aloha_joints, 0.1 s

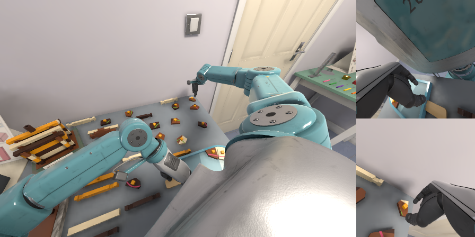R joints 57 77 -63 66 62 -45 45, 490 -673 74, 0 1 -100, 73 -69 0, 18, tips 15 24 124, 15 71 125, 6 43 74. L joints 78 -12 -87 93 102 -77 -58, 206 -150 132, 0 -1 -100, 93 37 0, 19, tips 15 -24 125, 15 -71 126, 6 -44 74. Torso joints 296. Base. Head -50 46. Camera 124 -61 552, 45 -53 -72, -77 -64 0
[1.363, -0.202, -1.515, 1.618, 1.775, -1.338, -1.004, 0.19, 0.015, -0.024, 0.125, 0.015, -0.071, 0.126, 0.006, -0.044, 0.074, 0.999, 1.342, -1.106, 1.158, 1.077, -0.783, 0.783, 0.19, 0.015, 0.024, 0.124, 0.015, 0.071, 0.125, 0.006, 0.043, 0.074, 0.296, 0.000, 0.000, 0.000, -0.871, 0.807]

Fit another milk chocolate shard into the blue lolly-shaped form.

[1.362, -0.202, -1.515, 1.619, 1.775, -1.337, -1.003, 0.19, 0.015, -0.023, 0.125, 0.015, -0.070, 0.126, 0.006, -0.044, 0.074, 1.041, 1.241, -1.095, 1.029, 0.973, -0.850, 0.888, 0.18, 0.015, 0.023, 0.124, 0.015, 0.070, 0.125, 0.006, 0.043, 0.074, 0.296, 0.000, 0.000, 0.000, -0.871, 0.807]
